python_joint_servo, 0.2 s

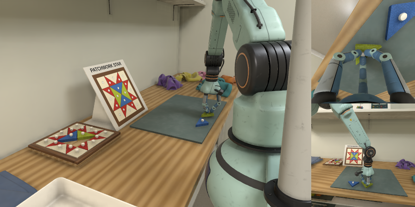R joints 64 45 100 9 33 -83, 207 -468 41, 0 0 -100, 98 20 0, 8, tips 0 -12 146, 10 6 146, -10 5 146. Torso joints 308. Base. Camera -2 550 419, 42 -85 -33, -90 -45 1
arm.servo_j([1.125, 0.782, 1.750, 0.151, 0.579, -1.457])
arm.gripper.move(0.008)
arm.move_thumb(0.000, -0.012, 0.146)
arm.move_index(0.010, 0.006, 0.146)
arm.move_middle(-0.010, 0.005, 0.146)
torso.move(0.308)
base.move(0.000, 0.000, 0.000)

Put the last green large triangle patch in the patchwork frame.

arm.servo_j([1.118, 0.733, 1.769, 0.144, 0.607, -1.458])
arm.gripper.move(0.000)
arm.move_thumb(0.000, -0.008, 0.144)
arm.move_index(0.003, 0.002, 0.142)
arm.move_middle(-0.003, 0.001, 0.142)
